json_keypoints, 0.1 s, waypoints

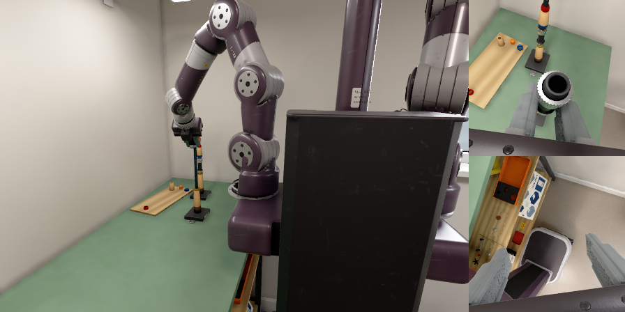R 286 -194 288, 24 36 -90, 51 -84 -20, 94. L 315 457 320, 70 11 -70, 16 -99 0, 25. Base. Camera -539 104 504, 94 21 -25, 22 -98 0
{"right": {"points": [256.6, -236.9, 395.8, 256.8, -145.9, 299.0, 315.0, -241.3, 276.5]}, "left": {"points": [230.7, 443.4, 404.1, 318.6, 434.6, 319.9, 311.5, 478.7, 319.6]}, "base": [0.0, 0.0, 0.000]}

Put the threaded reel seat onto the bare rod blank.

{"right": {"points": [256.8, -236.5, 395.9, 256.9, -145.5, 299.2, 315.1, -240.9, 276.7]}, "left": {"points": [260.2, 446.1, 399.8, 348.2, 443.5, 316.3, 341.8, 478.6, 316.2]}}
